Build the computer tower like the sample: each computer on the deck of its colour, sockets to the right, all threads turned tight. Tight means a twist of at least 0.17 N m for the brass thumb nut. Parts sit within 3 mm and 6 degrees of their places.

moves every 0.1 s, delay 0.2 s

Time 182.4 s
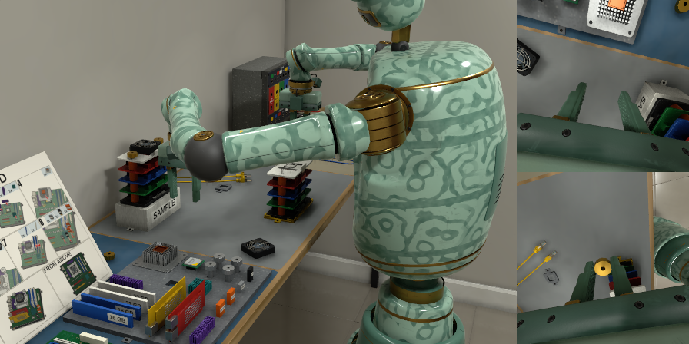C520 R529632691500600501593500462024e589581731 L453646604501600500407501538049e478595536

R494498446500499500500 L452510475500501501497
R495499453 L451510475
R496499465 L452509476
R498500481 L460508480
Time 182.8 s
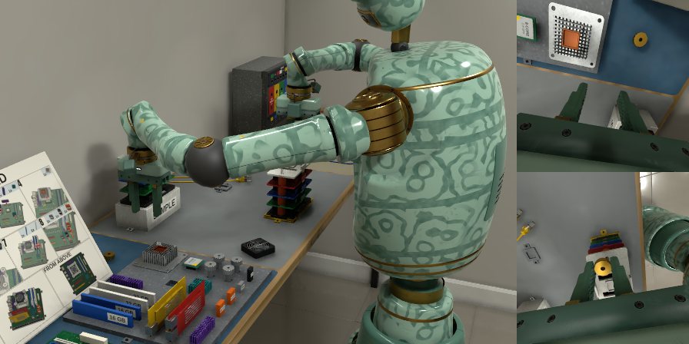C520 R526631668500600501593500463024e570579726 L431651592501600500408501538046e478597538

R500500493 L470505486
L483502492
L494500498
hold
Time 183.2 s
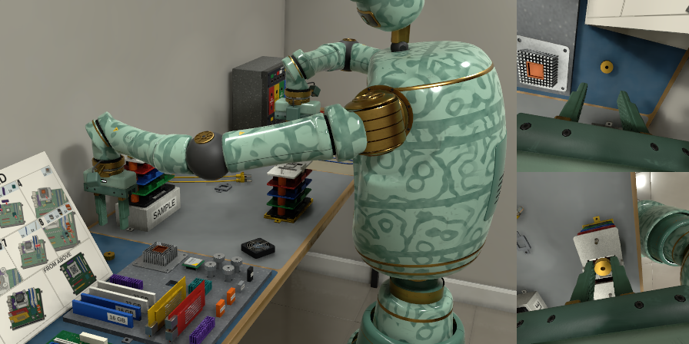C520 R526631663500600500593500463024e565578723 L418654585501600500408501538046e478596545

hold
hold
hold
hold
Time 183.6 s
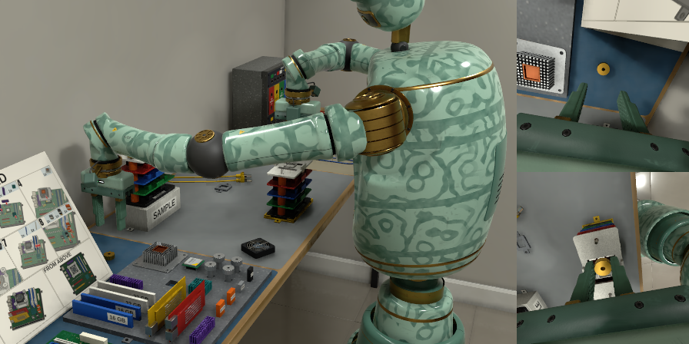C520 R526631663500600500593500463024e565578724 L418654585500600500408500538046e478596545

R501499501 L501499501
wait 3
R501500501
R503503511500501500500
R505506520
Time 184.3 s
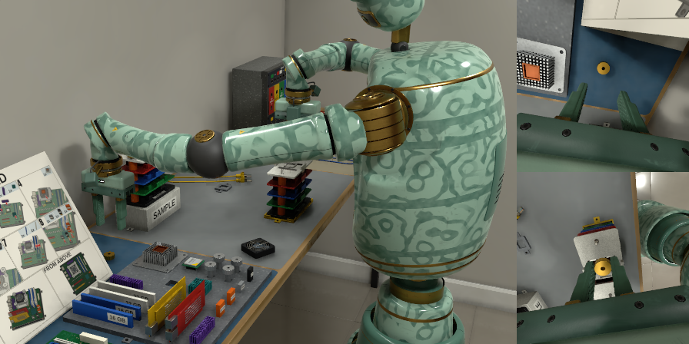C520 R526631664500600500593500463024e566578724 L418654585500600500408500538046e478596546

R505508517
R503509508
R501510502
R500509500
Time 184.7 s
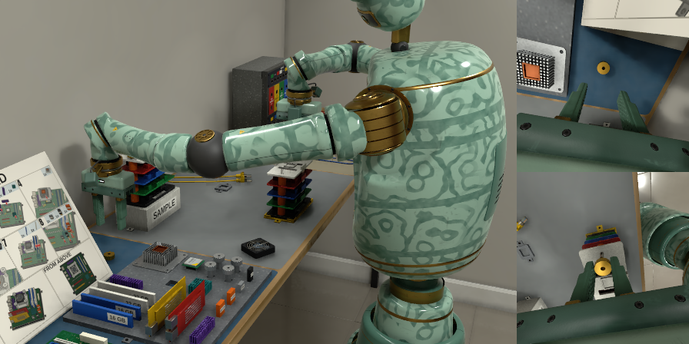C520 R527634670500600500593500462024e572581726 L418654586500600500408500538046e478596546

R500508500
R500506500
hold
R501500499
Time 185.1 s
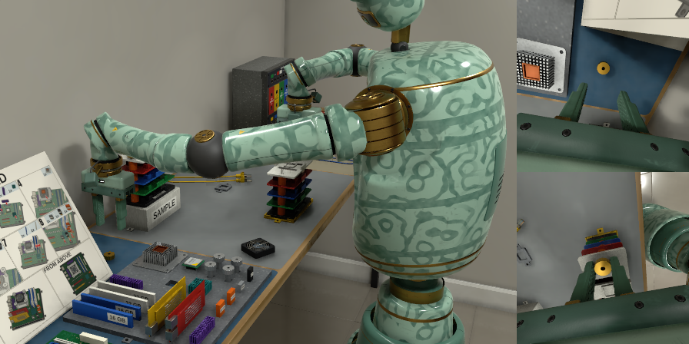C520 R527638670500600500593500462024e572584726 L418654586500600500408500538046e478596546

hold
hold
R501500499500522500500
R501500499500544500500
R501500499500553499500
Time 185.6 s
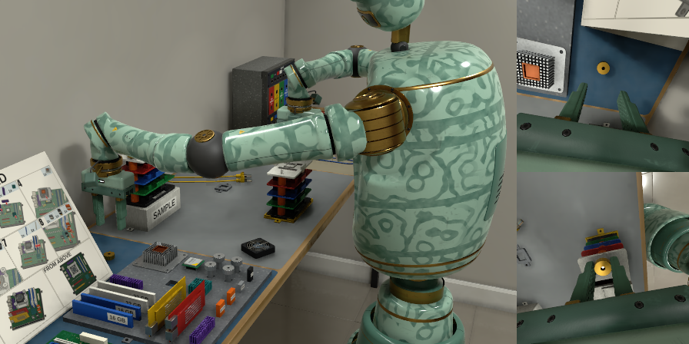C520 R527639670500600501591500459024e573583726 L418654586500600500408500538046e478596546

R500500500500553499500
R500500500500552500500
R500500500500553500500
R500500500500553500500
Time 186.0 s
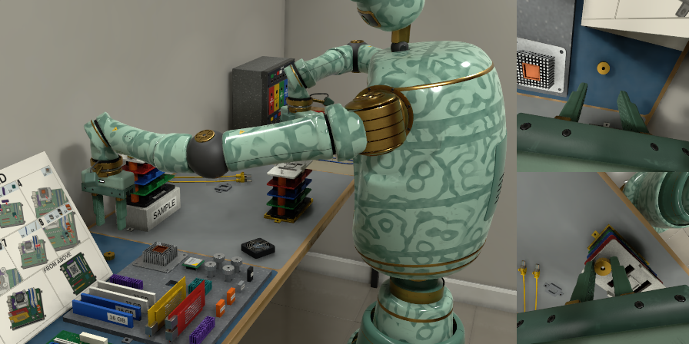C520 R527639670500600500538500407024e572578726 L418654585500600500408500538046e478596546

R500500500501553499500
R500500500501553499500
R500500500501553500500
R500500500501553500500
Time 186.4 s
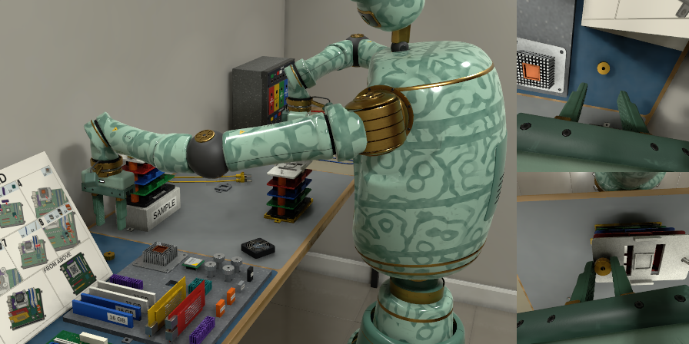C520 R527639670501600500461500408024e572574726 L418654585500600500408500538046e478596546

R501500500500549500500
R501500500500531500500e501498500
hold
hold
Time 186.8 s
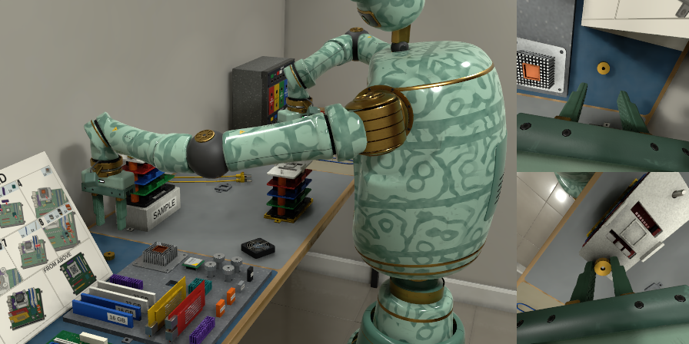C520 R527639670500600500410500456024e572571726 L418654585500600500408500538046e478596546

hold
R501500500500476500510
R501500500500452500509
R500499500500442500500
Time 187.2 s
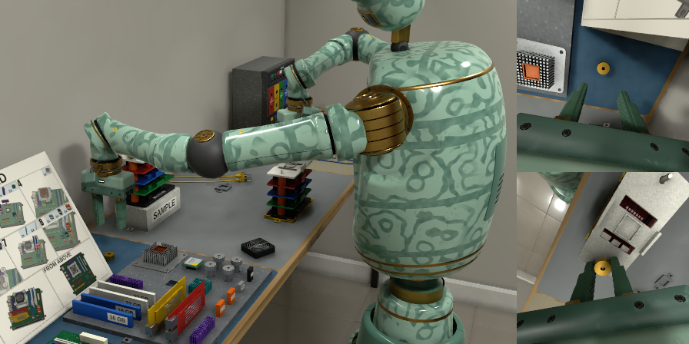C520 R527639670500600500410500457024e572572726 L418654585500600500408500538046e478596546

R500499500500442500500
R500500500500441501500
R501500500499441501500
R501500500499440500500
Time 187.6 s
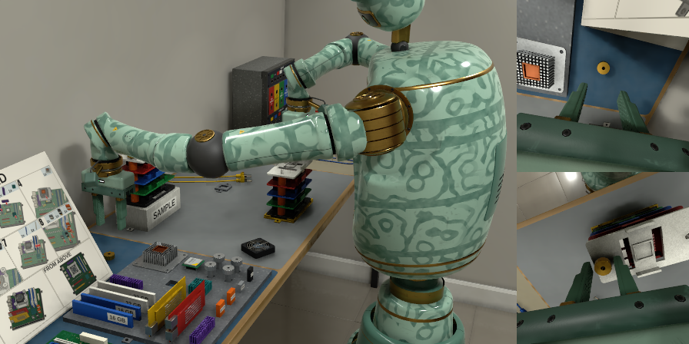C520 R527639670500600500472501404033e572576726 L418654585500600500408500538046e478596546

R500499500500442500500
R500499500500441500500
R500500500500440501500
R501500500500441501500
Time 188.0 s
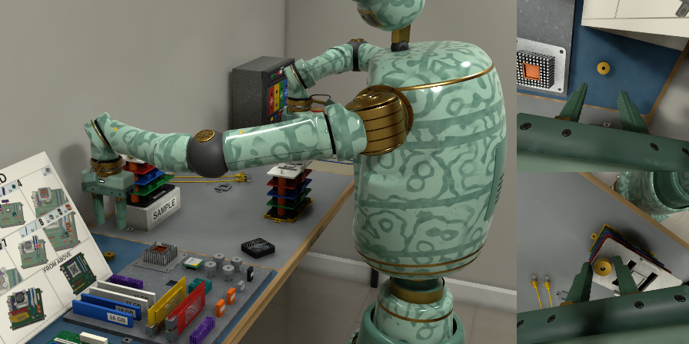C520 R527639670500600500556500417033e572580726 L418654585500600500408500538046e478596546

R501500500500442501500
R500499500500441500500
R500500500500441500500
R501500499499442500500e501515498
